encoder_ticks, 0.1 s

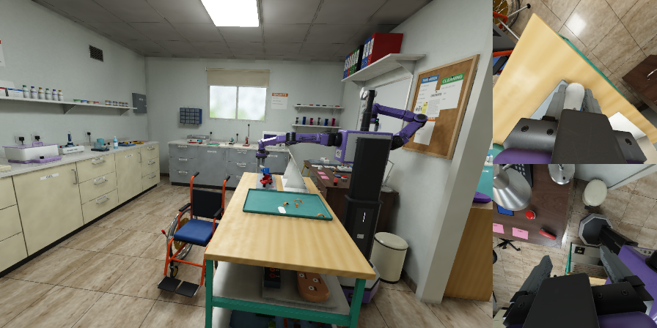R joints 156 52 64 112 90 128 -100, 360 -200 461, 0 0 -100, -94 -35 0, 94. L joints 96 92 65 54 -52 -88 15, 317 768 94, 0 0 -100, 49 -87 0, 36. Torso joints 823. Base. Camera -1600 781 523, 97 6 -22, 8 -100 5
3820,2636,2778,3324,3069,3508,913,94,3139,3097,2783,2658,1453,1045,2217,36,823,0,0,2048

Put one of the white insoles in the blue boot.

3820,2636,2778,3324,3069,3508,913,94,3126,3088,2766,2649,1466,1072,2203,26,823,0,0,2048
